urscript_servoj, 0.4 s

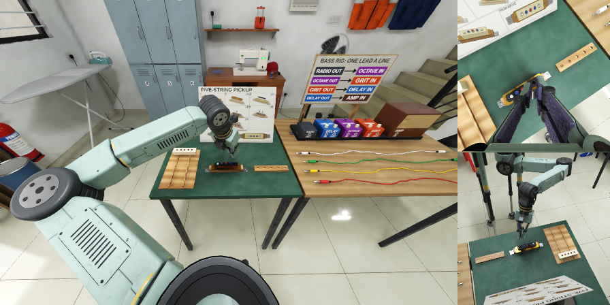R joints -57 97 74 122 87 77 -27, 700 -101 132, 33 -28 -90, -64 -77 0, 9. Torso joints 619. Base. Camera 238 -13 549, 73 -12 -67, -16 -99 0
servoj([-0.9906, 1.6909, 1.2928, 2.1236, 1.5248, 1.3403, -0.4784])
rq_move(237)
set_torso([0.619])
set_base([0.000, 0.000, 0.0000])

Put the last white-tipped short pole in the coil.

servoj([-1.1587, 1.5117, 1.3254, 2.3162, 1.7991, 1.0990, -0.5063])
rq_move(238)
set_base([0.000, 0.000, -0.0001])
